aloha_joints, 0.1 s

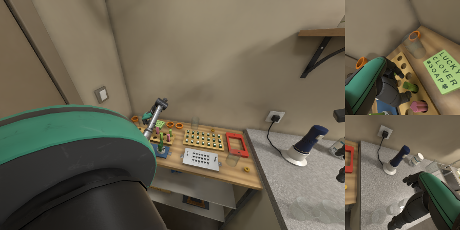R joints 83 36 -75 96 -126 81 -122, 561 -93 300, 0 0 -100, 100 0 0, 96, tips 15 -12 123, 21 106 124, 4 106 125, -13 107 122, -28 104 102. L joints 20 28 31 73 -25 -98 78, 337 665 89, 0 0 -100, 52 -86 0, 22, tips 15 -21 124, 15 -72 125, 7 -44 74, -10 -40 66, -21 -39 59. Torso joints 414. Base. Head 51 34. Camera 59 69 612, 52 64 -57, 78 -63 -1
[0.342, 0.492, 0.533, 1.274, -0.428, -1.716, 1.360, 0.23, 0.015, -0.021, 0.124, 0.015, -0.072, 0.125, 0.007, -0.044, 0.074, -0.010, -0.040, 0.066, -0.021, -0.039, 0.059, 1.453, 0.623, -1.316, 1.670, -2.203, 1.415, -2.125, 1.00, 0.015, -0.012, 0.123, 0.021, 0.106, 0.124, 0.004, 0.106, 0.125, -0.013, 0.107, 0.122, -0.028, 0.104, 0.102, 0.414, 0.000, 0.000, 0.000, 0.888, 0.599]

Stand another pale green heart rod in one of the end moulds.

[0.339, 0.484, 0.533, 1.253, -0.432, -1.696, 1.378, 0.16, 0.015, -0.025, 0.124, 0.015, -0.067, 0.125, 0.006, -0.044, 0.074, -0.010, -0.040, 0.066, -0.021, -0.039, 0.059, 1.453, 0.624, -1.316, 1.672, -2.203, 1.416, -2.124, 1.00, 0.015, -0.012, 0.123, 0.021, 0.106, 0.124, 0.004, 0.106, 0.125, -0.013, 0.107, 0.122, -0.028, 0.104, 0.102, 0.414, 0.000, 0.000, 0.000, 0.886, 0.600]
